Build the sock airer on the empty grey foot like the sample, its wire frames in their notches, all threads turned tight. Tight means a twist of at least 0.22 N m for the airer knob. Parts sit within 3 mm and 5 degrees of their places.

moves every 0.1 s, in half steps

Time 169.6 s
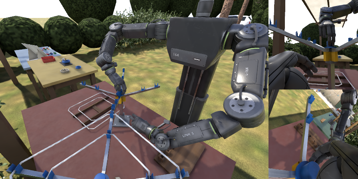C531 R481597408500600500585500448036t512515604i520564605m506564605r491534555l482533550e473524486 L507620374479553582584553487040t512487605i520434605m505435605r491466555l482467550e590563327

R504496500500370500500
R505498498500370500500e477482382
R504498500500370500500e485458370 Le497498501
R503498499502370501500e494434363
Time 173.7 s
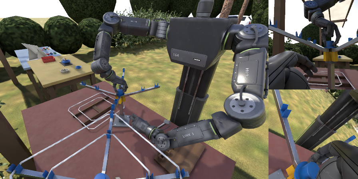C531 R481597408500600500596500529025t512519604i520557605m505557605r492534550l482533544e470510455 L507620374479553582584553487040t512487605i520434605m505435605r491466555l482467550e590563327

R501498503500630500500m499492498r500501498e500564641
R501498503500632500500e511552635
R501498503500632500500r500501498l500501499
R501498503500632500500
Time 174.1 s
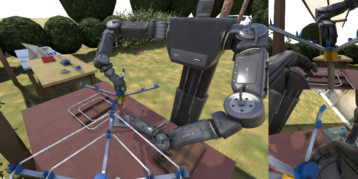C531 R481597408500600501589500454024t512520604i520557605m505557605r492535548l482535543e471519478 L507619374479553582584553487040t512487605i520434605m505435605r491466555l482467550e590563327

R502498501500632500500e537512604
R502500501499630502500
R504498502499624502500e535514577 Le497502503
R504498502497616501500
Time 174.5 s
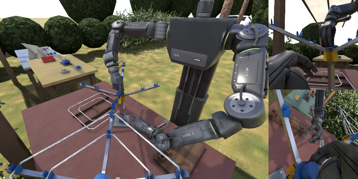C531 R481598409500600502533502406024t512520604i520557605m505557605r492535547l482535543e477521494 L507619374479553582584553487040t512487605i520434605m505435605r491466555l482467550e590563327

R506498500497608501500
R506498500497606501500
R506498500499608502500
R504498500499616502500
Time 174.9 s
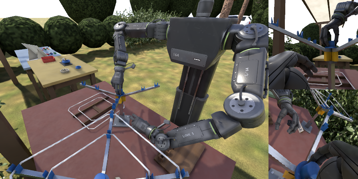C531 R481598409501600502471502404024t512520604i520557605m505557605r492535547l482535543e480523500 L507620374479553582584553487040t512487605i520434605m505435605r491466555l482467550e590563327

R503498499498622504500
R503498499497616503500
R503496497497600503500
R503496497499566502500e477516441
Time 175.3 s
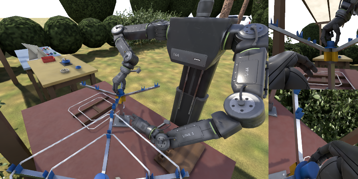C531 R481598409501600499419501442024t512520604i520557605m505556605r492535547l482535543e476528492 L507620374479553582584553487040t512487605i520434605m505435605r491466555l482467550e590563327

R503496499501534503500
Rt502511498m500494498r500501500
Rt502509499i499494499m500495498
hold
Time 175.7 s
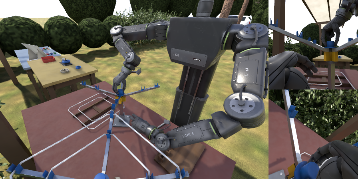C531 R481597408500600500414500449024t512519604i520557605m505556605r492536547l482535543e474529488 L507620374479553582584553487040t512487605i520434605m505435605r491466555l482467550e590563327

Rt502510498
hold
hold
R503496497
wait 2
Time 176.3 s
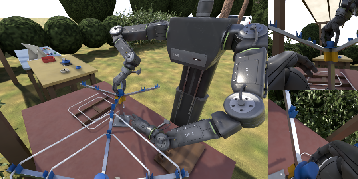C531 R481597408500600500414500449024t513519605i520557605m505556605r492536547l482535543e474529487 L507620374479553582584553487040t512487605i520434605m505435605r491466555l482467550e590563327

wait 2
Rt501507499i499496499m500497499
R504494502t500502500i500499500m500499500
Rt500499500i500501500m500501500
R504496502500496500500t500499500i500501500m500501500
R503496499500472500500t500498500i500502500m500502500
